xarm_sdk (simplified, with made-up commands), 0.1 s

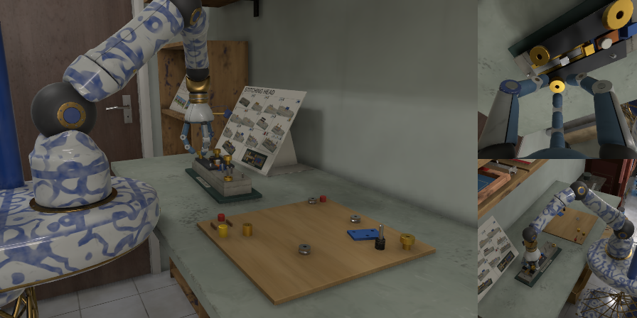R 448 337 90, 0 0 -100, -86 -50 0, 33, tips 0 -24 146, 21 12 146, -21 13 146. Base. Camera 39 -784 351, 42 87 -24, 90 -44 -1
arm.set_servo_cartesian([447.9, 336.8, 90.0, -179.8, 0.2, -59.9])
arm.set_gripper_position(198)
arm.move_thumb(0.0, -24.4, 146.4)
arm.move_index(21.3, 12.4, 146.2)
arm.move_middle(-21.2, 12.5, 146.3)
base.move(0.0, 0.0, 0.0)

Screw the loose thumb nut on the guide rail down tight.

arm.set_servo_cartesian([448.2, 336.4, 90.1, -179.5, 0.1, -38.6])
arm.set_gripper_position(152)
arm.move_thumb(0.0, -19.4, 146.5)
arm.move_index(18.6, 10.7, 146.1)
arm.move_middle(-17.9, 10.9, 146.3)
